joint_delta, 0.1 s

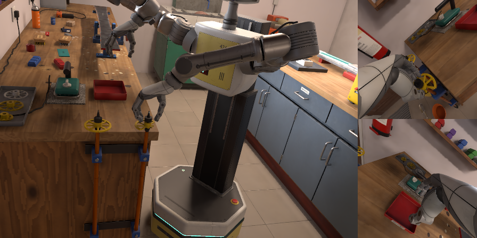R joints 93 88 -63 137 -97 99 -82, 429 -281 1057, 0 0 -100, 86 -50 0, 63, tips 12 11 134, 25 90 135, 6 91 135, -11 91 131. L joints 106 59 -106 104 -85 32 -157, 594 70 953, 0 0 -100, -72 70 0, 37, tips 14 -24 134, 25 -77 135, 7 -77 136, -11 -78 131. Torso joints 634. Base. Camera 1333 740 1450, -72 -53 -44, -64 76 14

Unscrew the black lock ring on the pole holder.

R501500500499501500499499t500501500i500500500m500500500r500500500 L510498488499504495505491t501494500i500505500m500505500r500506500 B500500500
